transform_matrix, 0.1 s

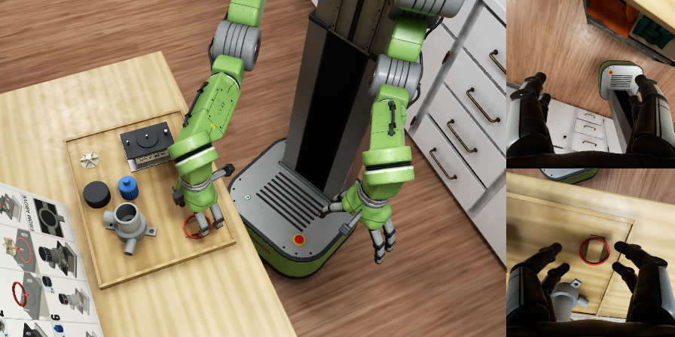R 540 48 69, -1 -1 -100, 22 98 -1, 78, tips 18 -50 147, 18 43 147, -18 43 147, -18 -43 147. L 365 343 147, 0 0 -100, 0 -100 0, 126, tips 18 74 147, 18 -74 147, -18 -74 147, -18 74 147. Base. Camera 889 462 1114, -42 -33 -84, -68 73 5
right matrix: -0.975 0.222 -0.014 0.540 0.222 0.975 -0.009 0.048 0.012 -0.012 -1.000 0.069; gripper: 0.078; thumb: 0.018 -0.050 0.147; index: 0.018 0.043 0.147; middle: -0.018 0.043 0.147; ring: -0.018 -0.043 0.147
left matrix: 1.000 -0.001 0.000 0.365 -0.001 -1.000 0.002 0.343 0.000 -0.002 -1.000 0.147; gripper: 0.126; thumb: 0.018 0.074 0.147; index: 0.018 -0.074 0.147; middle: -0.018 -0.074 0.147; ring: -0.018 0.074 0.147
base: 0.000 0.000 0.000

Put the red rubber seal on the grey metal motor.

right matrix: -0.972 0.236 -0.006 0.551 0.236 0.972 0.004 0.053 0.007 0.002 -1.000 0.053; gripper: 0.068; thumb: 0.018 -0.041 0.147; index: 0.018 0.041 0.147; middle: -0.018 0.041 0.147; ring: -0.018 -0.041 0.147
left matrix: 1.000 -0.001 -0.001 0.365 -0.001 -1.000 0.000 0.343 -0.001 0.000 -1.000 0.147
